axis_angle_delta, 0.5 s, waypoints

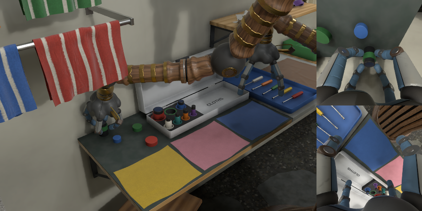R 402 -64 950, 0 0 -100, 0 100 0, 195, tips 0 -110 179, 109 0 179, 0 109 179, -109 0 179. L 725 512 833, 38 -1 -93, -65 71 -27, 50, tips 0 35 179, 36 0 179, 0 -35 178, -36 0 179. Base. Camera -261 929 1541, 70 -50 -52, -60 -80 -5

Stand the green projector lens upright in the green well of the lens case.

right rotation: 0.65 -0.76 0.02 0.1
left position: 0.0 0.0 0.0; rotation: 0.95 0.31 0.00 0.5; gripper: 3.7; thumb: 0.0 -0.4 -0.1; index: -0.9 0.0 0.0; middle: 0.0 0.7 0.0; ring: 0.8 0.0 0.0
base: 0.0 0.0 0.0
